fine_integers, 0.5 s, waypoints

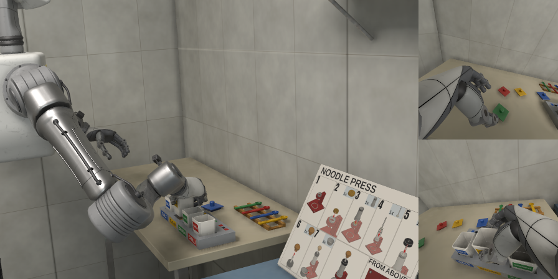R 494 -85 90, 0 74 -67, 100 0 0, 48, tips 13 17 134, 25 81 135, 7 81 136, -11 81 131. L 406 365 160, 28 -65 -70, -92 -40 0, 63, tips 12 -11 134, 24 -91 136, 7 -90 135, -11 -91 131. Base. Camera -57 -1558 612, 39 89 -21, 91 -41 -6
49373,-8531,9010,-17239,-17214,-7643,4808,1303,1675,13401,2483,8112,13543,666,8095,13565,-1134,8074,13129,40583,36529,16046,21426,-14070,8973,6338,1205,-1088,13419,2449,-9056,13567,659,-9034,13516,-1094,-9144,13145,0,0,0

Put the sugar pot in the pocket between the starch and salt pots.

49480,-8359,7980,-17361,-17376,-7552,3353,1195,2835,13212,2514,7595,13443,666,7595,13465,-1134,7964,13121,40578,36537,16044,21424,-14066,8973,6328,1193,-1113,13418,2444,-9050,13569,655,-9015,13518,-1089,-9121,13146,-7,8,4
